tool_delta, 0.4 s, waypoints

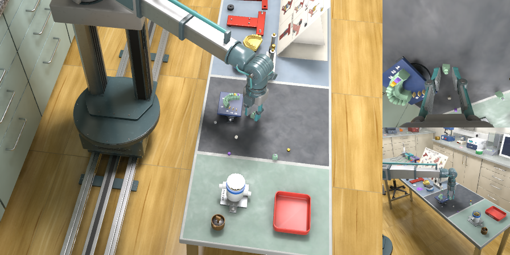R 198 1480 1164, 0 100 0, 78 0 -63, 26. Base. Camera 2367, -1 80 60, 100 1 0

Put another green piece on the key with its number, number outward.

R500501509
